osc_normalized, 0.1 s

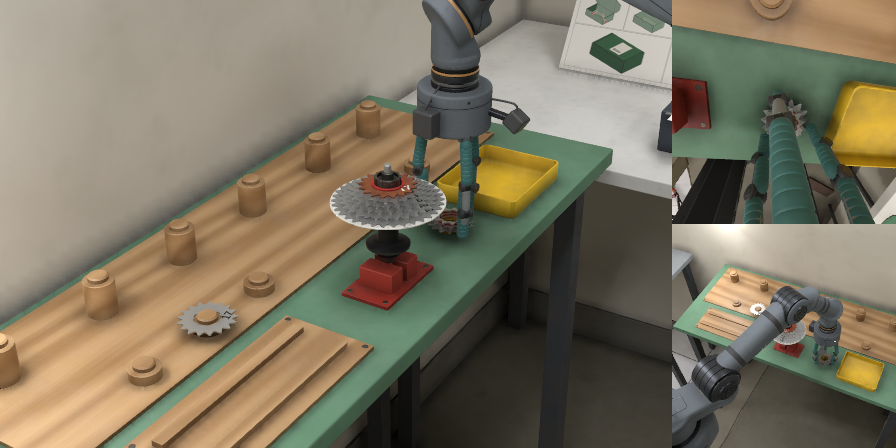R 615 -258 20, 0 0 -100, 78 -63 0, 63. Base. Camera -37 982 775, 50 -72 -48, -83 -55 -3

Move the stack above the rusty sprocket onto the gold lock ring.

[0.000, 0.000, 0.000, 0.000, 0.000, 0.000, -0.23, 0.000, 0.000, 0.000]
